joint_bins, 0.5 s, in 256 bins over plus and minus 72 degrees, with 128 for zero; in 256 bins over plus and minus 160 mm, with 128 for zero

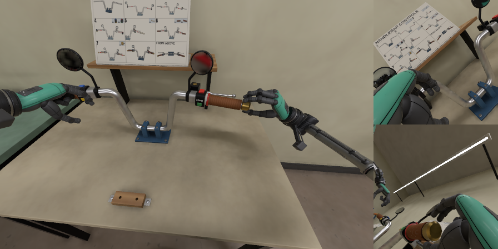R joints 53 50 -51 69 3 77 56, 553 -183 260, 32 93 -17, -23 25 94, 47, tips 15 14 124, 23 76 125, 6 76 125, -10 41 60, -22 40 54. L joints 72 109 -67 126 99 -20 -3, 475 351 277, 44 -16 -88, -83 30 -47, 51, tips 15 -14 125, 24 -79 126, 6 -80 125, -10 -40 66, -21 -40 60. Torso joints 246. Base. Head 3 34. Camera 142 4 525, 75 4 -66, 5 -100 -1

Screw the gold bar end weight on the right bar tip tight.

142 125 129 122 88 151 51 121 128 130 128 128 128 128 128 128 128 128 128 130 128 128 129 128 128 128 128 128 128 128 134 128 128 128 128 128 128 128 128 128 128 128 128 128 128 128 128 128 128 128 128 128
